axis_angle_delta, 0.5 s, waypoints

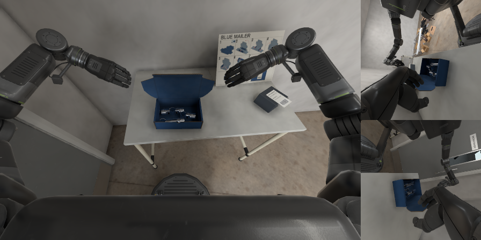R 517 -237 227, 41 36 -84, -57 82 8, 36, tips 15 22 124, 21 72 125, 4 72 125, -13 73 121, -27 75 109. L 512 256 227, 43 -34 -84, 54 84 -7, 36, tips 15 -22 125, 21 -72 126, 4 -72 125, -12 -73 121, -28 -75 109. Base. Head 0 55. Camera 84 0 589, 54 0 -84, 0 -100 0

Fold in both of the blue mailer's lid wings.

right position: 4.2 4.5 -1.4; rotation: 0.27 -0.51 0.82 29.1; gripper: 3.6; thumb: 0.0 0.0 0.0; index: 0.0 0.1 0.0; middle: 0.0 0.0 0.0; ring: 0.0 0.0 0.0; little: 0.0 0.0 0.0
left position: 3.9 -4.1 -1.4; rotation: -0.27 -0.53 -0.80 28.1; gripper: 3.6; thumb: 0.0 0.0 0.0; index: 0.0 0.0 0.0; little: 0.0 0.0 0.0
base: 0.0 0.0 0.0
